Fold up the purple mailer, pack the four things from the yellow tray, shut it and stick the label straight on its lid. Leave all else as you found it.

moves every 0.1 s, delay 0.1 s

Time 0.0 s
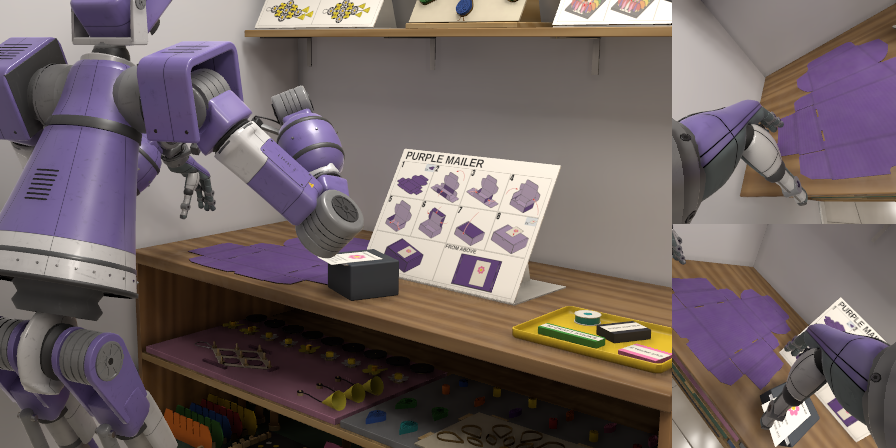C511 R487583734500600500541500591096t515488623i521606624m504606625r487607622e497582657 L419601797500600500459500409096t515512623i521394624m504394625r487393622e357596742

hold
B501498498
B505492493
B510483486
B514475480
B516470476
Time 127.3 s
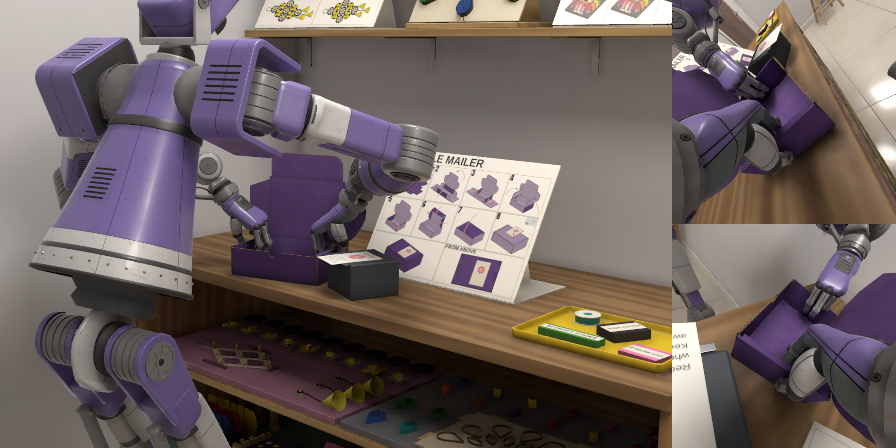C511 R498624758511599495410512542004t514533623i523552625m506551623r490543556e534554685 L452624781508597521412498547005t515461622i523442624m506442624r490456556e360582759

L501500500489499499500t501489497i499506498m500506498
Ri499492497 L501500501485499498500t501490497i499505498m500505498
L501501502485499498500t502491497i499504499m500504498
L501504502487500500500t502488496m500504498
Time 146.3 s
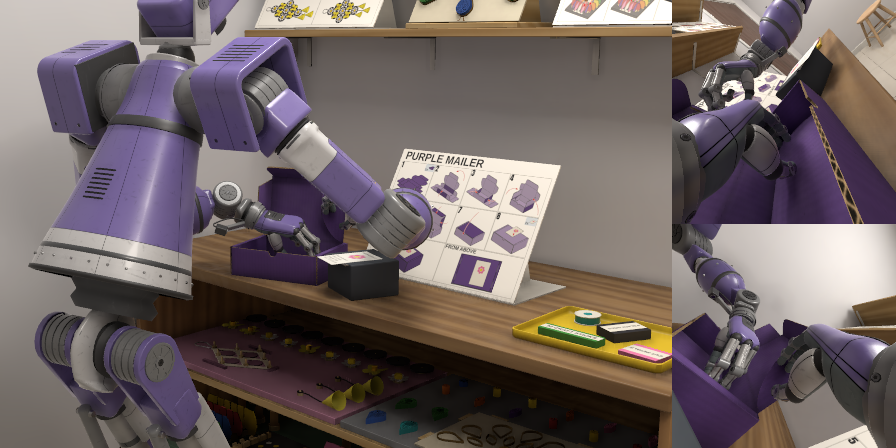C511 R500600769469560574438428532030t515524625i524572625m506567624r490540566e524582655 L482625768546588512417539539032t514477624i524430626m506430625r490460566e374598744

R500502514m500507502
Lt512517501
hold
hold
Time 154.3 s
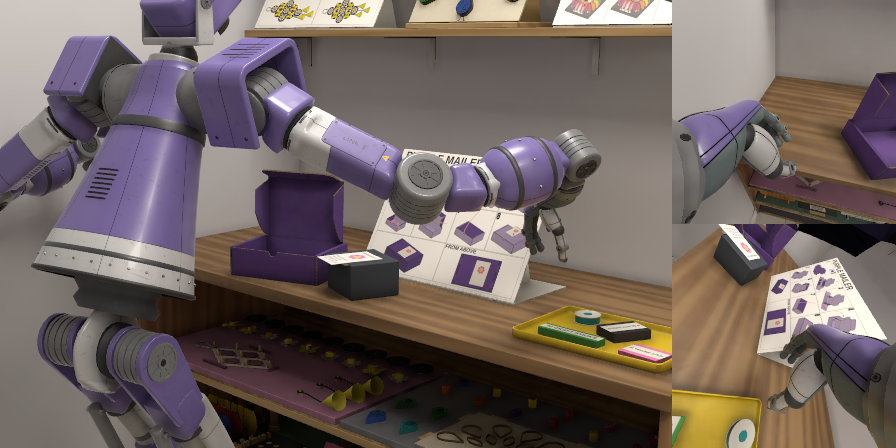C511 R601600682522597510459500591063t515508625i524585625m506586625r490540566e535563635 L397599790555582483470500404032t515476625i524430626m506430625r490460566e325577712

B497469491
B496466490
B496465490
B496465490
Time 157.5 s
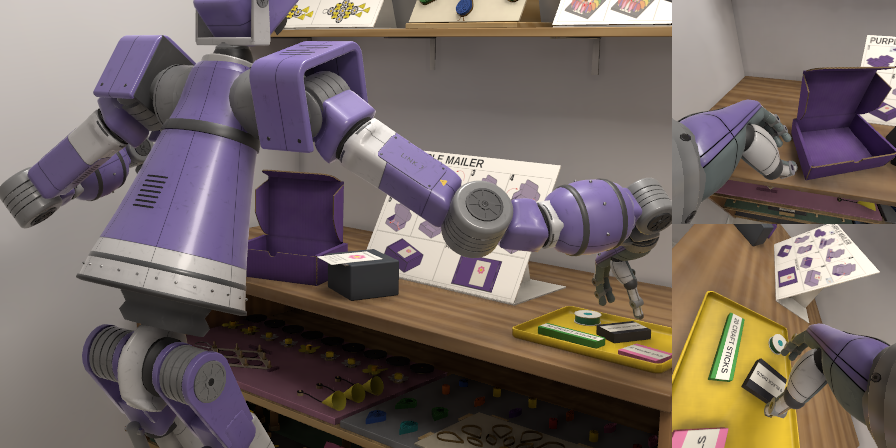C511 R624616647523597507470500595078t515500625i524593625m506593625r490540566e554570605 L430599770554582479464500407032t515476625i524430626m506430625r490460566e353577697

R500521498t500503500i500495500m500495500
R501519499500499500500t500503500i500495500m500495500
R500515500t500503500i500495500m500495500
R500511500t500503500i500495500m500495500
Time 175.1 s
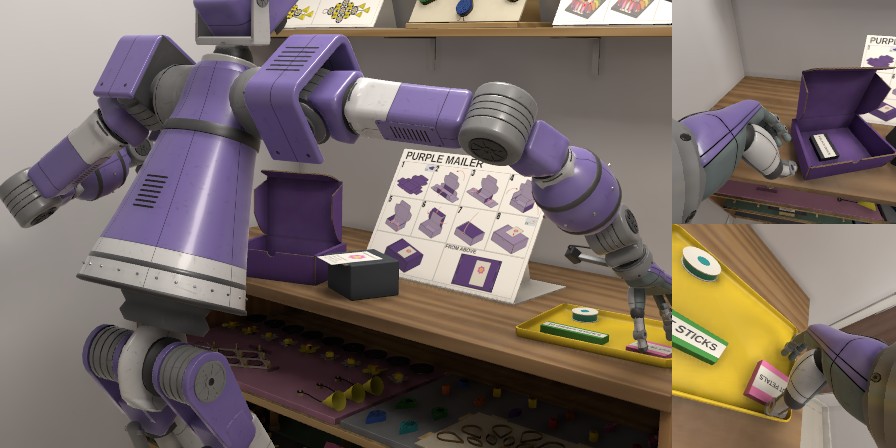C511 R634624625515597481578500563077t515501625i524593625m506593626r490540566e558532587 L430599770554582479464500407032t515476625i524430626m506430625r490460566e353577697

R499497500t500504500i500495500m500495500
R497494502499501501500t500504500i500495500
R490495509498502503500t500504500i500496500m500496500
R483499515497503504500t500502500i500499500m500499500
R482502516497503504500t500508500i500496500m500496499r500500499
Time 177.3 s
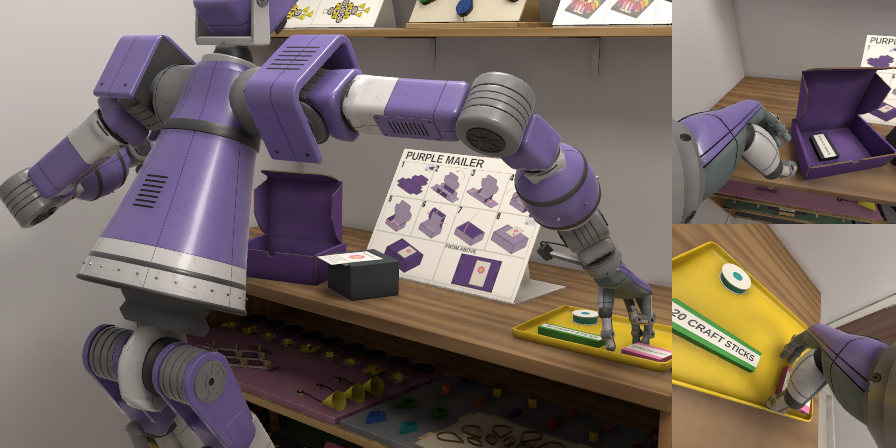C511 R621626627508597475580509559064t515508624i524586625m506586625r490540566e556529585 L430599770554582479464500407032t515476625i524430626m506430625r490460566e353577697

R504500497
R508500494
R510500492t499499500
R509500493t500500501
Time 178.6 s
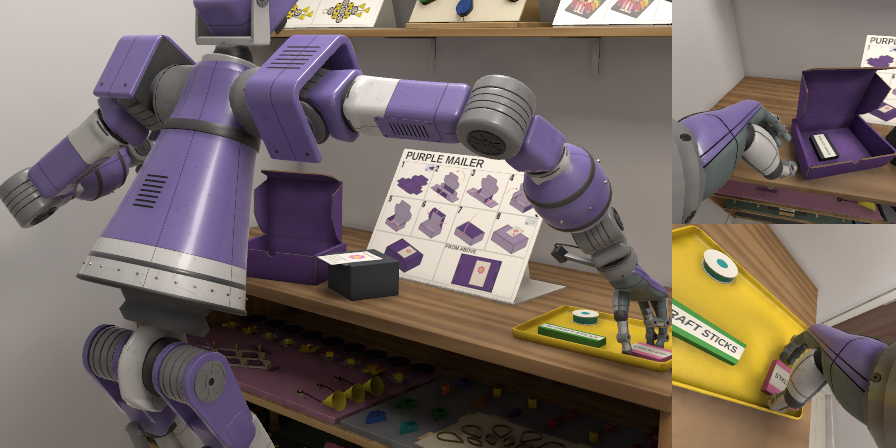C511 R626626623508597475580509559058t515510625i524583625m506583625r490540566e557530586 L430599770554582479464500407032t515476625i524430626m506430625r490460566e353577697

Rt500504500i500495500m500495500
Rt500504500i500495500m500495500
Rt500499500i500495500m500499500
Rt500504500i500499500m500499500
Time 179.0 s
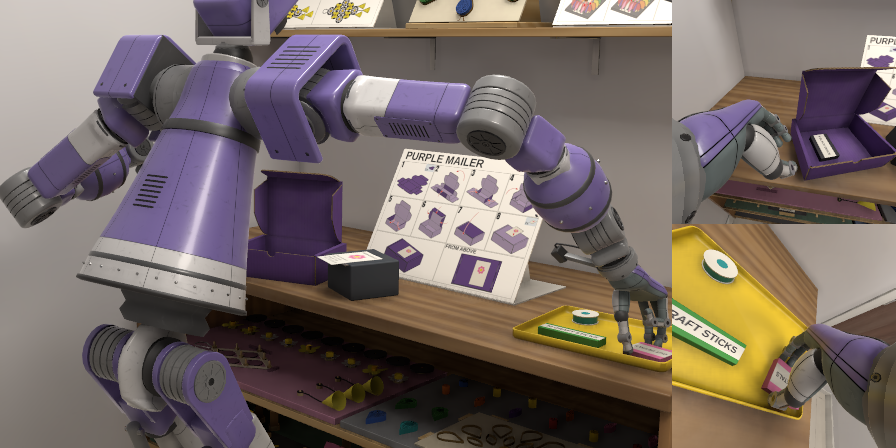C511 R626626623508597475580509559050t515513625i524577625m506578625r490540566e557530586 L430599770554582479464500407032t515476625i524430626m506430625r490460566e353577697

Rt500512499i500497500m500496499r500500497
Rt501519497i499494499m500493498
Ri499492499m500492498r500500497
Rt501518497i499489498m500489497r500500497
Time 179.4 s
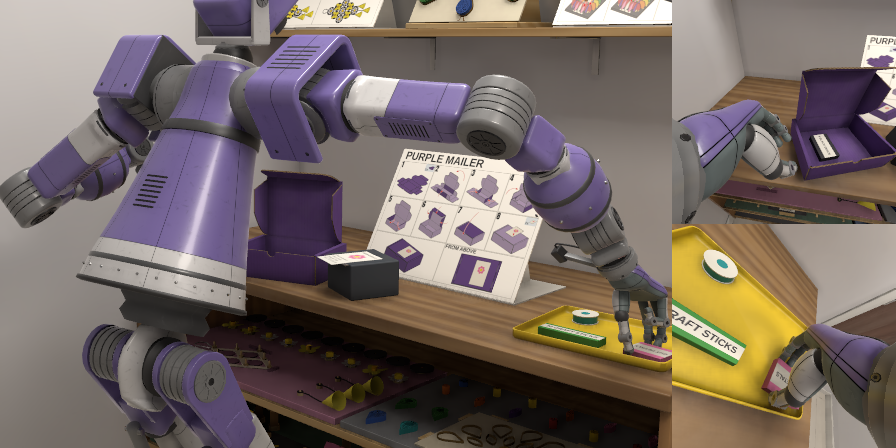C511 R626626623508597475580509559047t515515625i524577626m506577625r490540564e557530586 L430599770554582479464500407032t515476625i524430626m506430625r490460566e353577697

Rr500500497
Rr500500497
Rr500501497
R500499500
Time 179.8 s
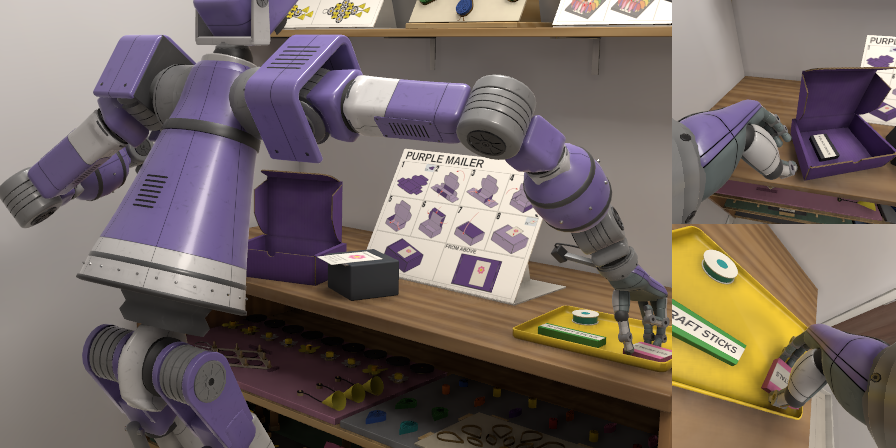C511 R626626623508597475580509559046t515515624i524576625m506576625r490541560e557530586 L430599770554582479464500407032t515476625i524430626m506430625r490460566e353577697

R501498501r500501497
R502497504
R502498507
R502500507m499491498r500501499
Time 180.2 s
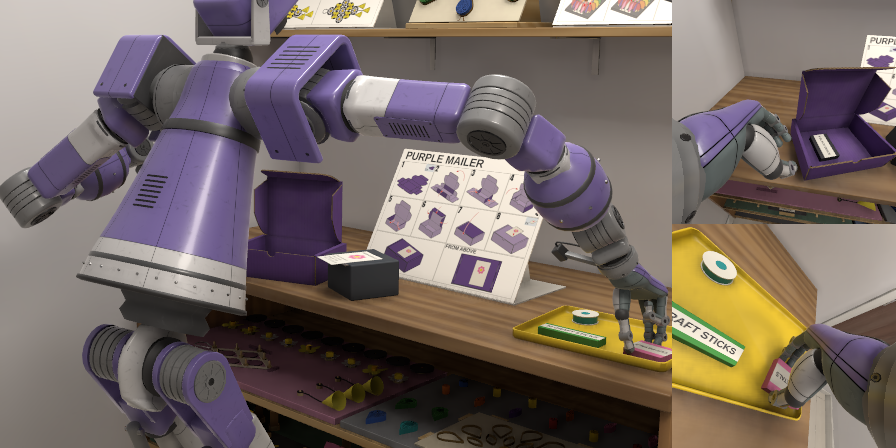C511 R626625624508597475580509559046t515515624i524576625m506576625r490542557e557530586 L430599770554582479464500407032t515476625i524430626m506430625r490460566e353577697

R502502506
R502502504
hold
hold
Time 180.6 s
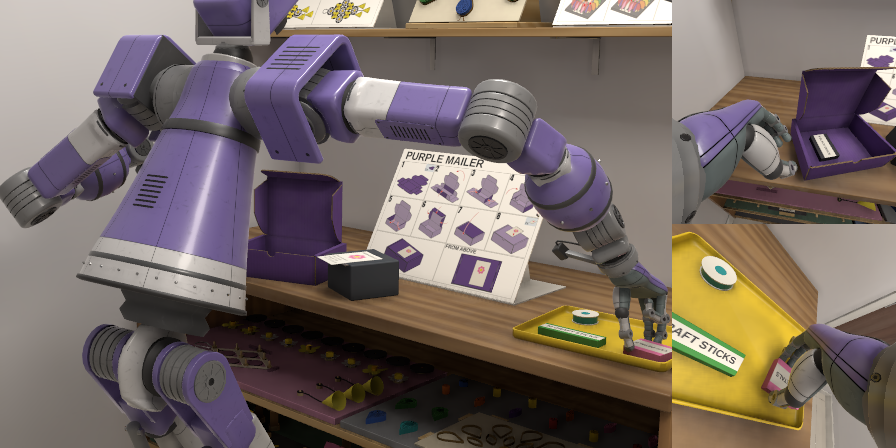C511 R627626626508597475580509559046t515515624i524576625m506576625r490543556e558531587 L430599770554582479464500407032t515476625i524430626m506430625r490460566e353577697

hold
Rt501509499i500495499m500495499
Rt500501500i500499500m500499500
Rt500499500i500501500m500501500
Rt500499500i500502500m500502500
Rt500499500i500503500m500502500
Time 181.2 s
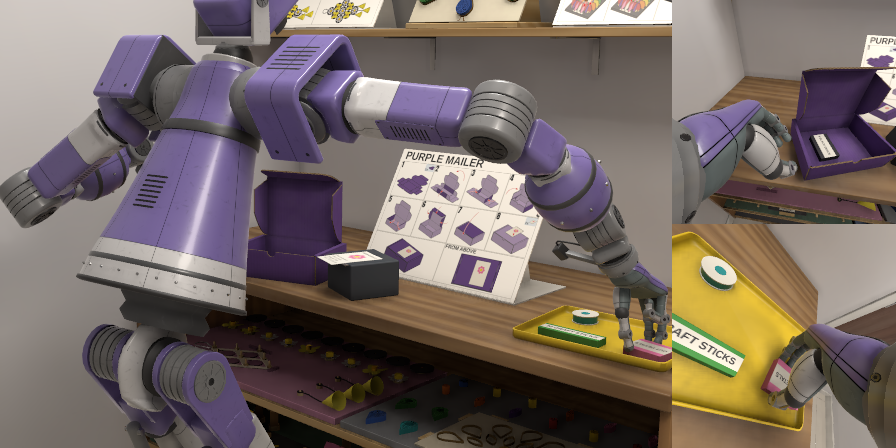C511 R627626626508597475580509559049t515512625i524577625m506577625r490543556e558531587 L430599770554582479464500407032t515476625i524430626m506430625r490460566e353577697

Rt500498500i500503500m500503500
Rt500494500i500508500m500508500r500499504
Rt500495500r500498506
Rt500497500r500498507
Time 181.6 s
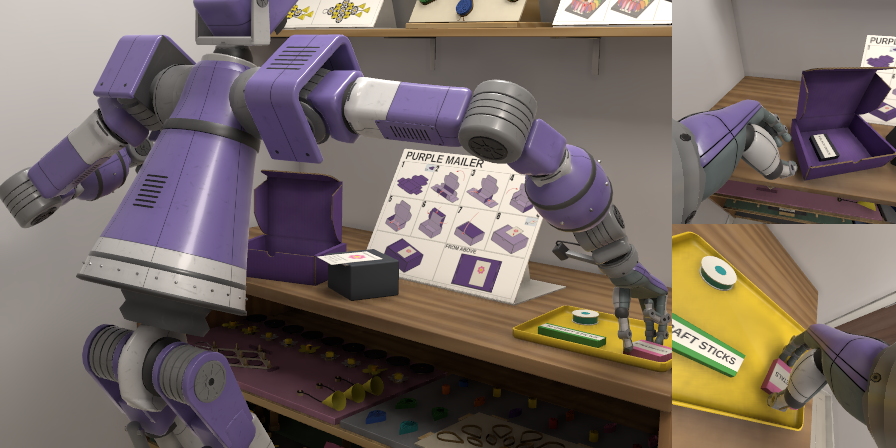C511 R627626626508597475580509559057t515510625i524582625m506582625r490542557e558531587 L430599770554582479464500407032t515476625i524430626m506430625r490460566e353577697

Rr500499505
Rr500500504
hold
R501501499501499499500
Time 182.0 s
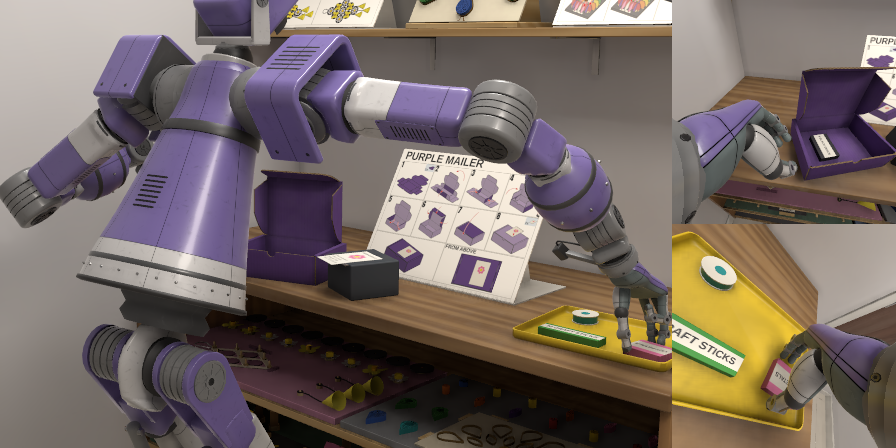C511 R627626626508597475580509559064t515507625i524586625m506586625r490540565e558531587 L430599770554582479464500407032t515476625i524430626m506430625r490460566e353577697

R502502496502498497500
R503503493503498496500
R503503493504498495500
R502502495503498496500t500501500
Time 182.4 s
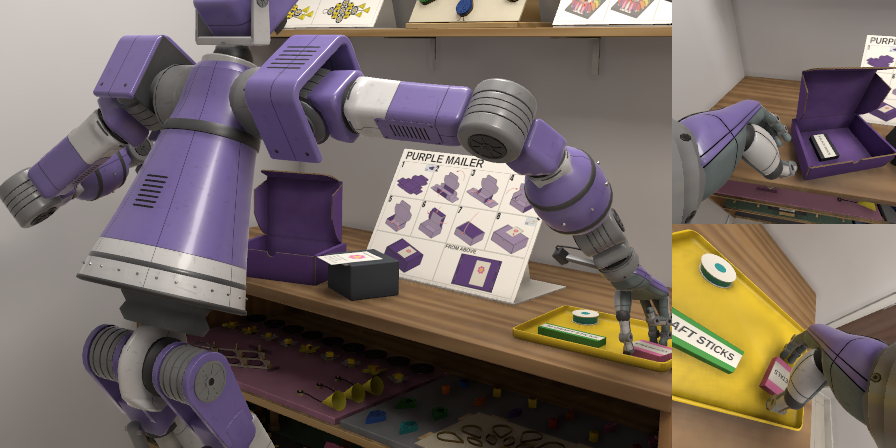C511 R628626625512597478579504561065t515507625i524586625m506586625r490541566e557531587 L430599770554582479464500407032t515476625i524430626m506430625r490460566e353577697

hold
hold
hold
Rt500504500i500495500m500495500
hold
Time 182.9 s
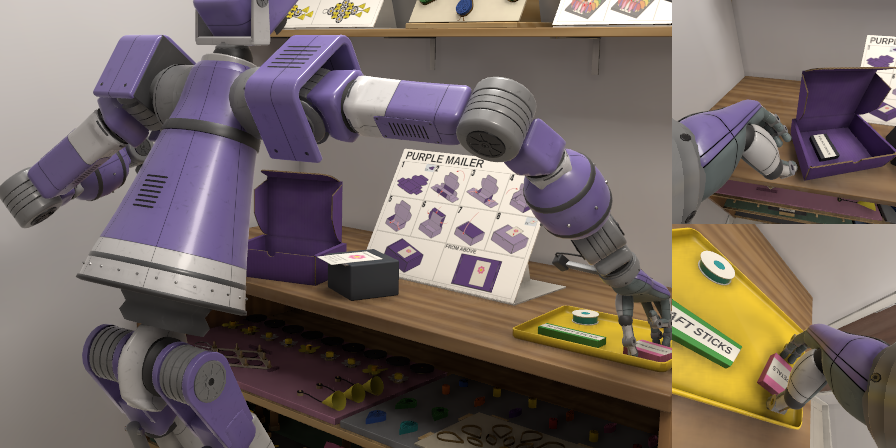C511 R629627624515597481578500562064t515507625i524586625m506586625r490541566e557530586 L430599770554582479464500407032t515476625i524430626m506430625r490460566e353577697

Rt500504500i500495500m500495500
Rt500504500i500495500m500495500
Rt500504500i500495500m500495500
Rt500504500i500495500m500495500
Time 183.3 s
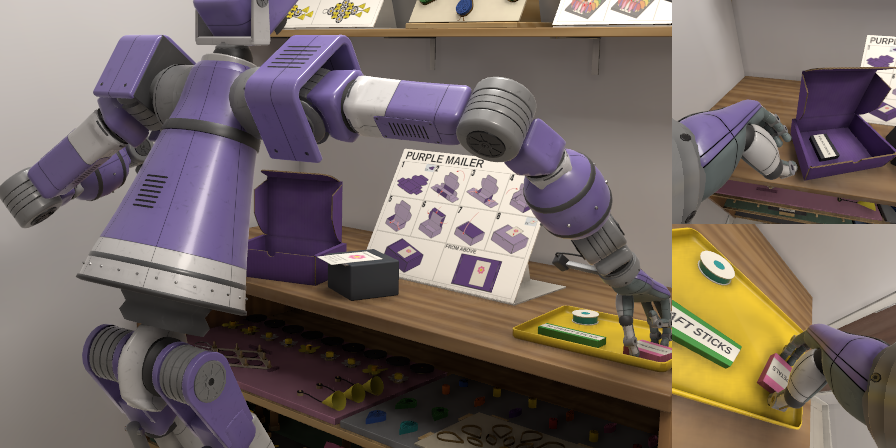C511 R629627624515597481578500562053t515512625i524581625m506580625r490541566e557530586 L430599770554582479464500407032t515476625i524430626m506430625r490460566e353577697

Rt500499500i500495500m501500500
Ri500499500
Rt500507499i500498500m500497499
Rt501515498i499495499m500493498r500500497
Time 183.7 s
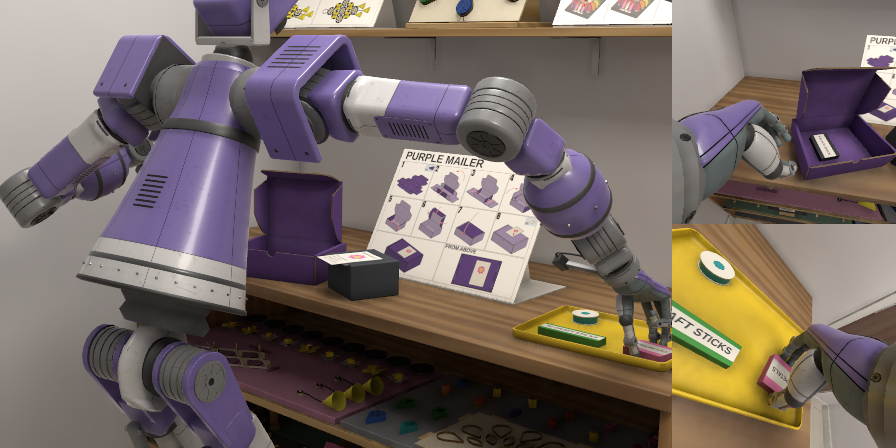C511 R629627624515597481578500562051t515512625i524577625m507578625r490541566e557530586 L430599770554582479464500407032t515476625i524430626m506430625r490460566e353577697

Rt501519497i499492499m499491498
Rr500500497
Rt501518498i500490499m500490498r500500497
hold
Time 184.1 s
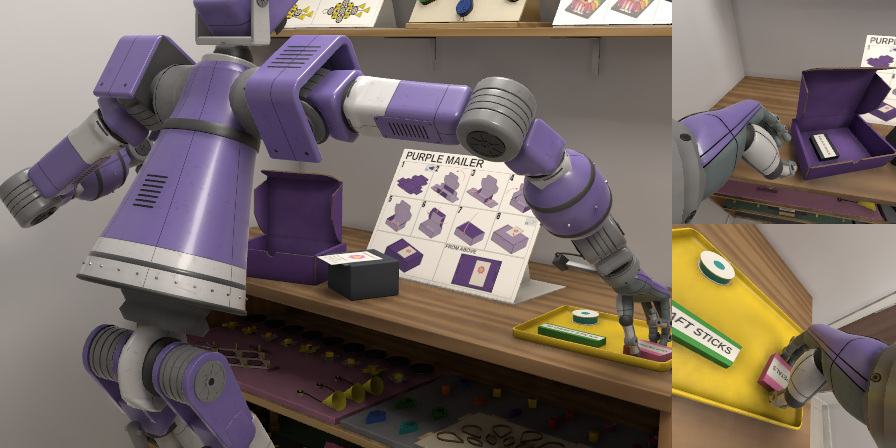C511 R629627624515597481578500562047t515515624i523577625m506577625r490541563e557530586 L430599770554582479464500407032t515476625i524430626m506430625r490460566e353577697

Rr500500497
hold
Rt501518497i499491499r500501497
R500493500
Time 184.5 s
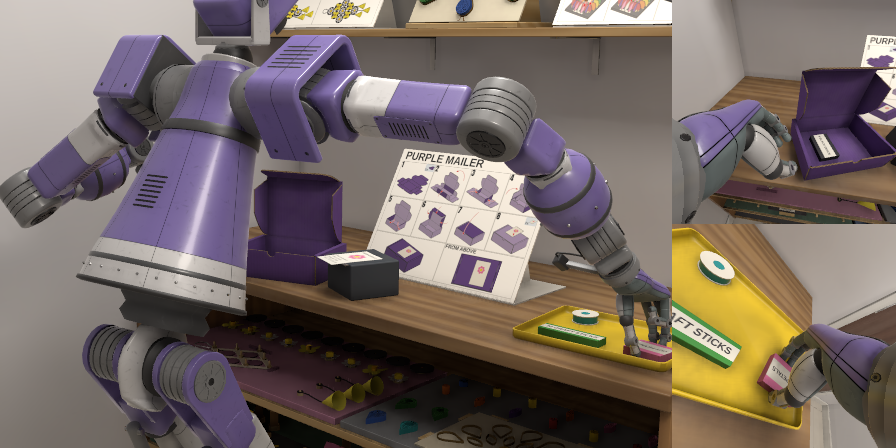C511 R629627624515597481578500562046t515515625i524576625m507576625r490541559e557530586 L430599770554582479464500407032t515476625i524430626m506430625r490460566e353577697

R500480500
R500466500r500501499
R499458500e489478487
R494460505501497500500
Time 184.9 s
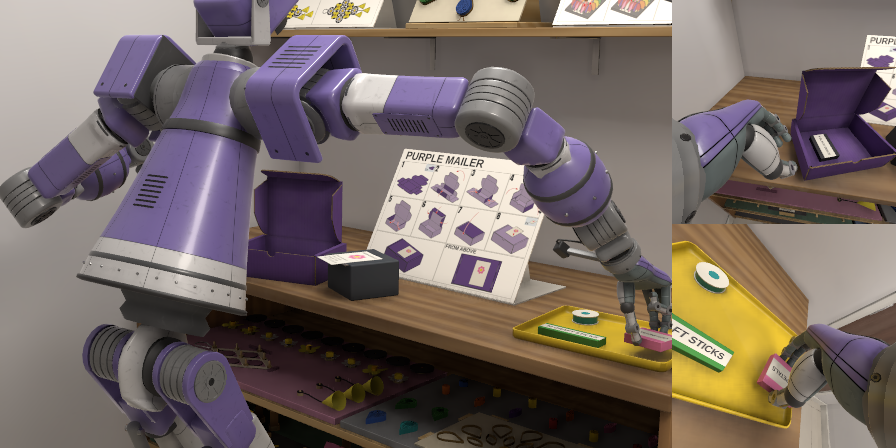C511 R629619624516597481578500562046t515515625i524576626m507576625r490542557e555525584 L430599770554582479464500407032t515476625i524430626m506430625r490460566e354577697

R486464513501494500500
R476475522500489501500
R467486532500484501500
R462496537500482501500
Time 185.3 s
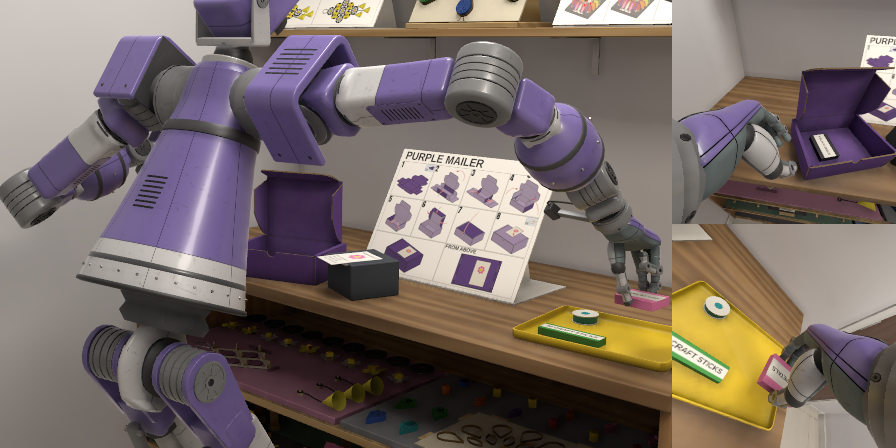C511 R623605629517597482573500569046t515515625i524576626m507576625r490543556e551517579 L430599770554582479464500407032t515476625i524430626m506430625r490460566e353577697

R459499539500481500500
R460500538500481500500
R459500538500481501500
R459500538500481501500
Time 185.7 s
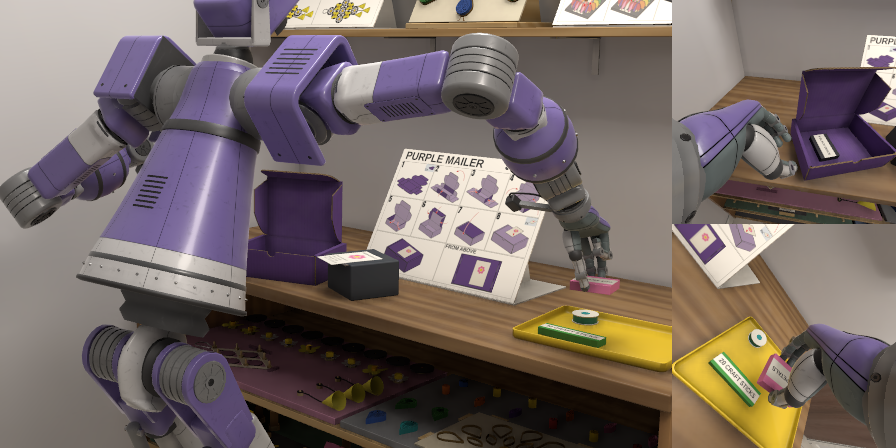C511 R607603644522597487552500586046t515515625i524576626m507576625r490543556e550515579 L430599770554582479464500407032t515476625i524430626m506430625r490460566e353577697

R459500538500481501500
R459499539501480500500
R460499538501481500500
R460500538500481501500
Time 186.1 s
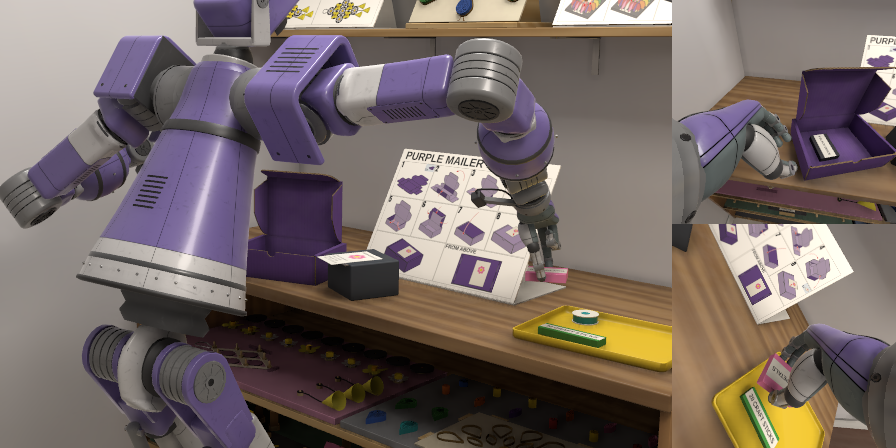C511 R590603661524597493526500597046t515515625i524576626m507576625r490543556e552517581 L430599770554582479464500407032t515476625i524430626m506430625r490460566e353577697

R459500538500481501500
R460499537500481500500
R460499538500481500500
R460499538500481501500
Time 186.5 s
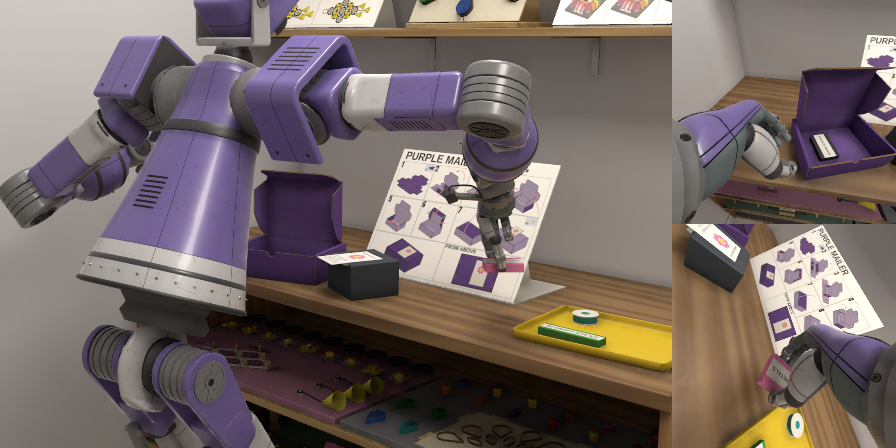C511 R573602677525597500499500600046t515515625i524576626m507576625r490543556e556525585 L430599770554582479464500407032t515476625i524430626m506430625r490460566e353577698

R460499538500481501500
R460499538501481500500e512534530
R460499539501481500500e511533535
R460499538500481500500e510532539
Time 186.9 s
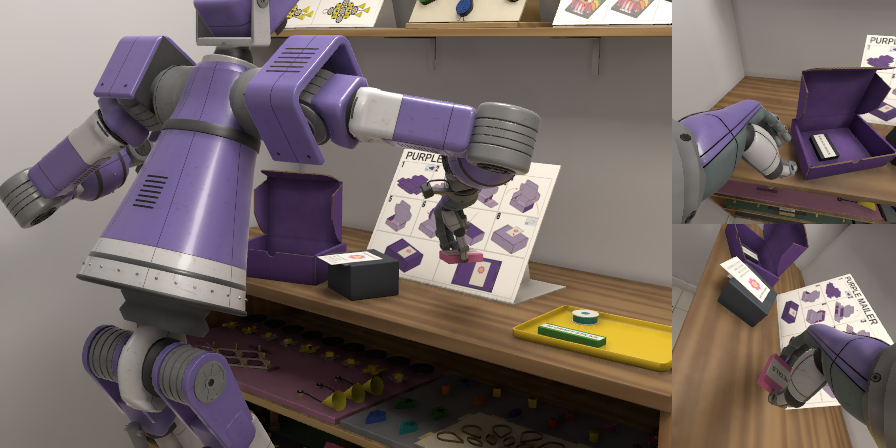C511 R556602693523597507471500596046t515515625i524576626m507576625r490543556e562540595 L430599770554582479464500407032t515476625i524430626m506430625r490460566e353577697

R460500538500481500500
R460500538500481500500
R460498538500481500500
R460499538500481501500
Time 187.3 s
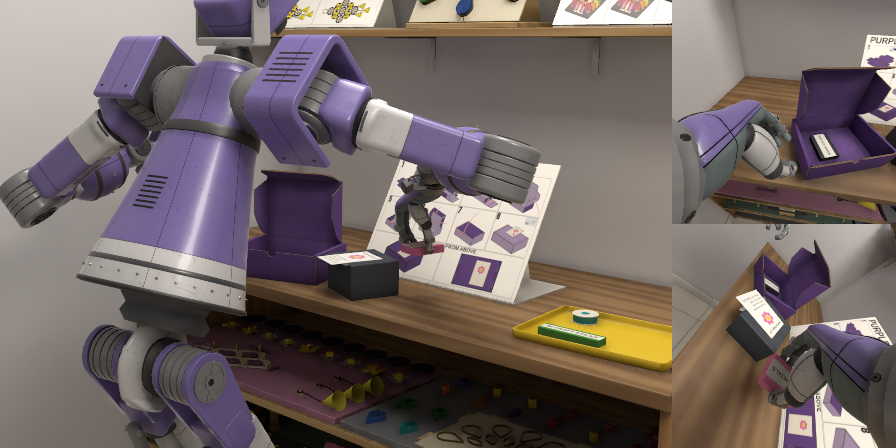C511 R539602710521597513446500584046t515515625i524576626m507576625r490543556e565553613 L430599770554582479464500407032t515476625i524430626m506430625r490460566e353577697

R460499539501481501500
R460499539501481500500
R460499538500481500500
R460499537500482500500
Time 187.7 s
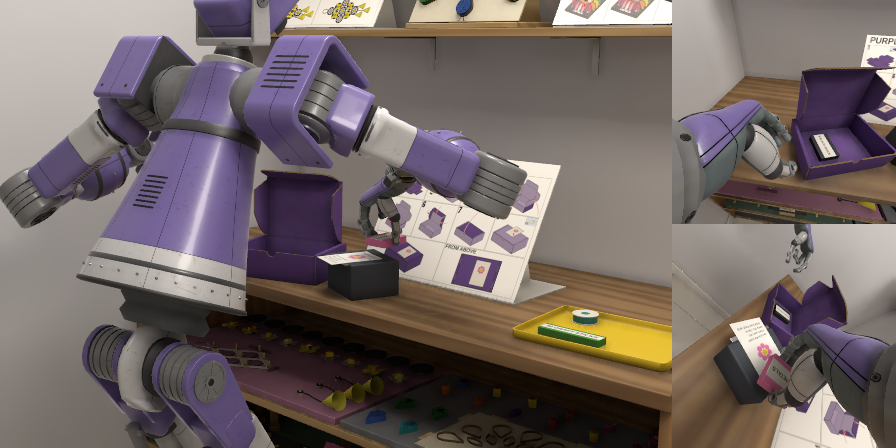C511 R522602726516597518425500566046t515515625i524576626m507576625r490543556e563562636 L430599770554582479464500407032t515476625i524430626m506430625r490460566e353577698

R458501537500483500500e483504554
R456503534501487500500
R453506530501493500500
R453508526
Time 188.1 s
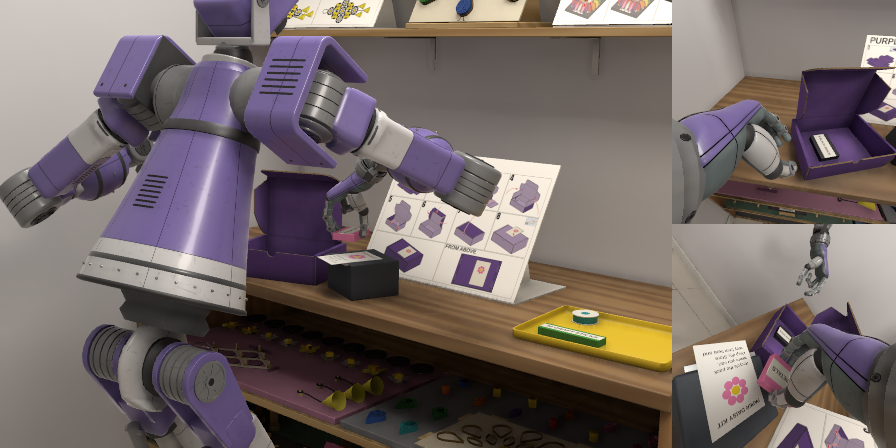C511 R504602741511597521411500546046t515515625i524576626m507576625r490543556e556564658 L430599770554582479464500407032t515476625i524430626m506430625r490460566e353577697

R453509524
R459509521
R467508518
R481505512
